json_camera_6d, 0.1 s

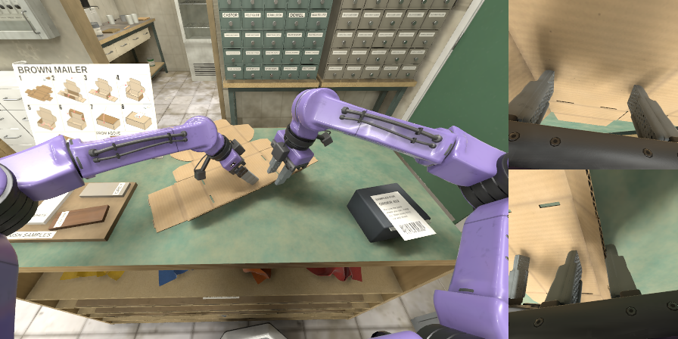R 62 14 533, -29 64 71, 48 74 -48, 31. L -27 1 613, 48 41 77, -47 -62 62, 90. Base. Head -9 45. Camera 453, 0 -71 -70
{"right": {"position": [0.062, 0.014, 0.533], "rotation": [0.830, -0.201, 0.520, 0.477, 0.738, -0.477], "gripper": 0.031}, "left": {"position": [-0.027, 0.001, 0.613], "rotation": [-0.739, 0.665, 0.103, -0.473, -0.622, 0.625], "gripper": 0.090}, "base": [0.000, 0.000, 0.000], "head": [-0.158, 0.783]}

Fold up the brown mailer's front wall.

{"right": {"position": [0.061, 0.005, 0.538], "rotation": [0.760, -0.066, 0.647, 0.477, 0.732, -0.486], "gripper": 0.021}, "left": {"position": [-0.025, 0.006, 0.617], "rotation": [-0.744, 0.660, 0.099, -0.467, -0.622, 0.629], "gripper": 0.091}, "base": [0.000, 0.000, 0.000], "head": [-0.158, 0.783]}
